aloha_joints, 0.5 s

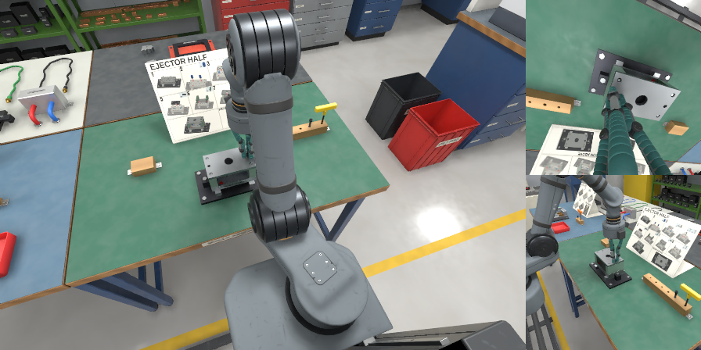R joints -17 21 18 119 -13 50 103, 520 30 125, 1 0 -100, -87 50 -1, 11. Torso joints 775. Base. Camera 9 147 748, 54 -18 -82, -31 -95 0
[-0.302, 0.360, 0.310, 2.069, -0.228, 0.878, 1.802, 0.09, 0.775, 0.000, 0.000, 0.000]

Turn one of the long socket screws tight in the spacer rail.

[-0.458, 0.592, 0.338, 2.018, -0.230, 0.903, 2.781, 0.17, 0.775, 0.000, 0.000, 0.000]
